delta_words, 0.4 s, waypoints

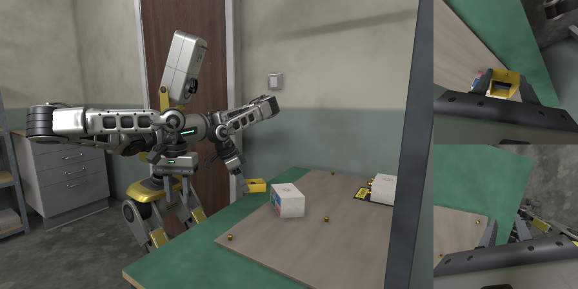R -114 280 637, 0 100 0, -97 0 23, 36. L 86 336 856, 42 91 3, -6 -1 100, 55. Base. Camera 434, -1 21 98, 100 3 0

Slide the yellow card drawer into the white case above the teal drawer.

R right 0 L right 14 down 18 away 8 tipnear 1 cw 5 tipleft 8 close 3
